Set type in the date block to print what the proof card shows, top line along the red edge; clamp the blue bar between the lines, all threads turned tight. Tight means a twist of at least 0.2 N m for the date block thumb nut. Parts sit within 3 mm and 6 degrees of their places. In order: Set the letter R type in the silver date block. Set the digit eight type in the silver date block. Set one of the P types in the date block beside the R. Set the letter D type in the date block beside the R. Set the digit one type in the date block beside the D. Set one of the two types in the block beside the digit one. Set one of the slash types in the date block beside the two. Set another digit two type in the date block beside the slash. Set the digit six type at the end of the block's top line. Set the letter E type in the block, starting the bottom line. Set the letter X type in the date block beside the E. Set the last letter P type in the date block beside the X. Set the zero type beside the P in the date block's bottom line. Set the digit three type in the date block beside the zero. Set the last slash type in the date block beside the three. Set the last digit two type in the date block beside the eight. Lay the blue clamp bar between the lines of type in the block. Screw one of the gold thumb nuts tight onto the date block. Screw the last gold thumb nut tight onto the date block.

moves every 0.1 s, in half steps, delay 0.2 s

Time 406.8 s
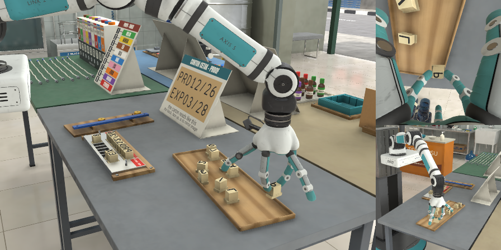C520 R553611466500600500594500466155t500381627i612464629m512516648r431595630l480493649e463495474

R397488563499446502500
R390494566501430503500
R390496566501416503500
R388498564501410503500
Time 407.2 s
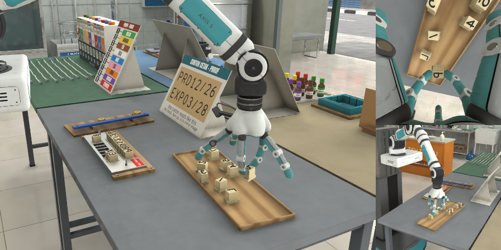C520 R533607478500600500600500500155t500381627i612464629m512516648r431595630l480493649e454476480

R388498564501408503500
R390498566501406503500
R390498566499406502500
R388498564499406502500
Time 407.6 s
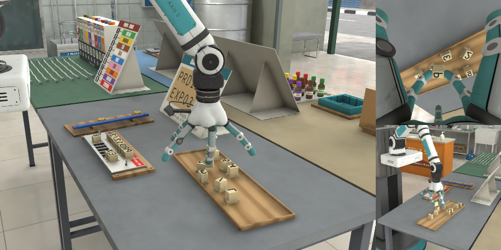C520 R509607492500600499577501564155t500381627i612464629m512516648r431595630l480493649e445464488

R388498564501406503500
R391498564501406503500
R391498564499406502500
R391498564500406500500
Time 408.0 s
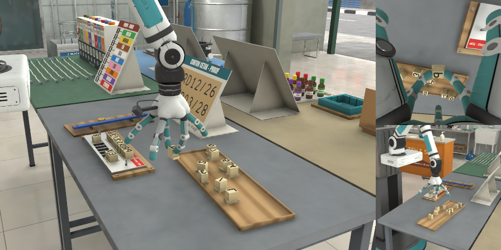C520 R485607507500600498516502599155t500381627i612464629m512516648r431595630l480493649e434455496

R390500563502406501500
R392502562501410503500
R397502558500418500500
R413506550500432500500
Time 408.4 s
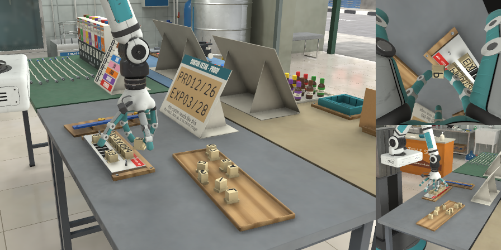C520 R461607521501600498447503585155t500381627i612464629m512516648r431595630l480493649e424451505

R431512538502446501500
R458516522502464501500
R479514510502480501500
R491508503502492501500
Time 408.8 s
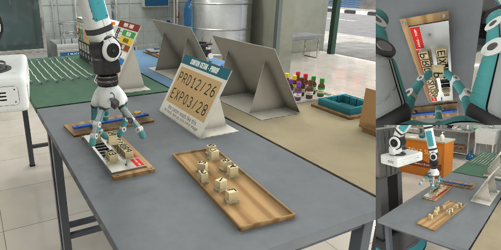C520 R444609531503600498413503550155t500381627i612464629m512516648r431595630l480494649e418450513

R497502501
hold
hold
hold
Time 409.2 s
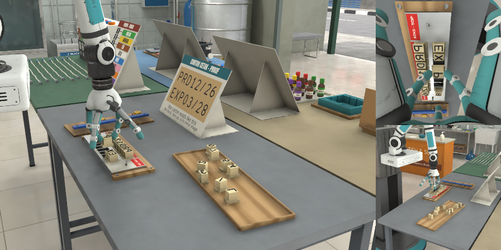C520 R442611532502600499411503545155t500381627i612464629m512516648r431595630l480493649e418451514

hold
hold
R501500496
hold
hold
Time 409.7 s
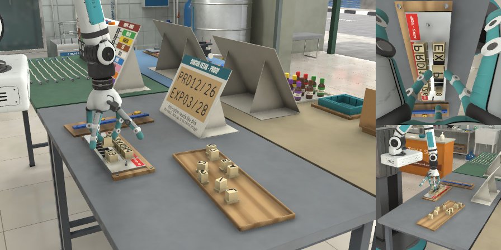C520 R442611532502600499411503545155t500381627i612464629m512516648r431595630l480493649e419451514

hold
R498512496501500498500
R499526494502500497500
R499530494
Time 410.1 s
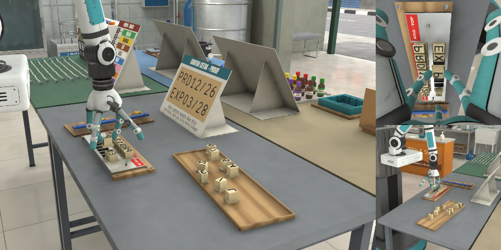C520 R442613532503600499411503545155t500381627i612464629m512516648r431595630l480493649e419452514

R499524497
R499518497
R498512499
R498510499
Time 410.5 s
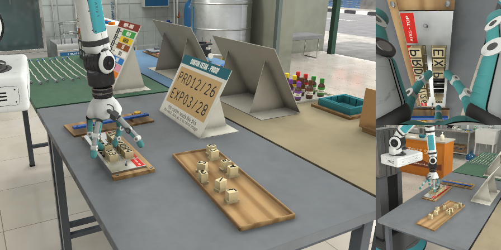C520 R442619532504600499411503545155t500381627i612464629m512516648r431595630l480493649e424456518

R499508497
R499504497
hold
hold
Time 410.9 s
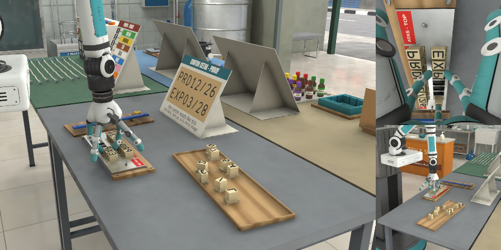C520 R442620532504600499411503545155t500381627i612464629m512516648r431595630l480494649e425458519

Rm501502500l498499500
hold
Rl498499500
Rm501502500l498500500
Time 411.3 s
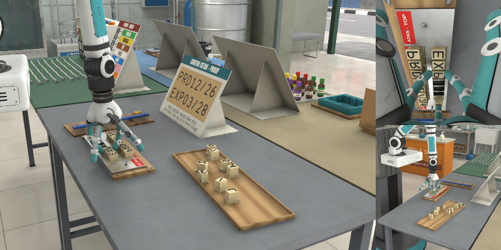C520 R442620532504600499411503545156t500381627i612464629m513517648r431595630l479493649e425458519

Rm502502500l499500500
hold
Rm501502500l498499500
Rm501502500
Rm501502500l498499500
Rm501502500l498499500
